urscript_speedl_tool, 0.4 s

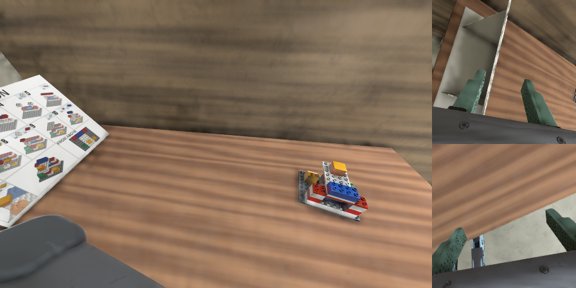R 405 253 -7, 1 100 0, 93 0 -36, 110. L -713 128 309, 46 72 51, 87 -49 -10, 50. Base. Head 21 42. Camera 454, 0 67 74, 100 0 0

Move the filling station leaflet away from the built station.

speedl(in_tool([0.000, 0.000, 0.000, 0.00, 0.00, 0.00]), a=5) # right
rq_move(0) # right
speedl(in_tool([0.000, 0.000, 0.000, 0.00, 0.00, 0.00]), a=5) # left
rq_move(138) # left
set_base([-0.012, 0.048, -0.041])
set_head([0.00, 0.00])
